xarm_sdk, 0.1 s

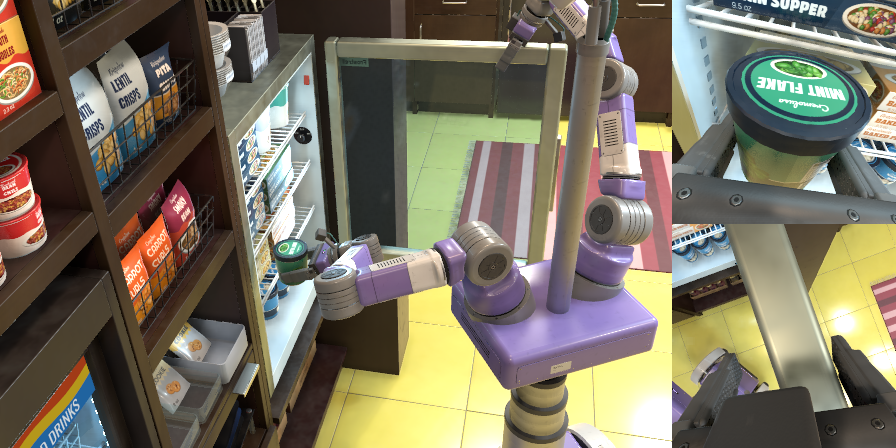R 543 -143 718, 35 31 -89, 75 -66 6, 94. L 405 530 293, 48 81 -35, 86 -51 0, 84. Camera -1139 789 1437, 81 -20 -55, -28 -96 -6
right.set_servo_cartesian([542.5, -142.7, 718.0, 176.0, -27.2, 50.3])
right.set_gripper_position(850)
left.set_servo_cartesian([405.2, 529.7, 292.9, 180.0, -69.6, 59.4])
left.set_gripper_position(762)

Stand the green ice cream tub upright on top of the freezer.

right.set_servo_cartesian([542.3, -143.1, 718.0, 176.0, -27.2, 50.3])
left.set_servo_cartesian([405.3, 529.7, 300.8, 179.4, -70.1, 60.5])
left.set_gripper_position(720)
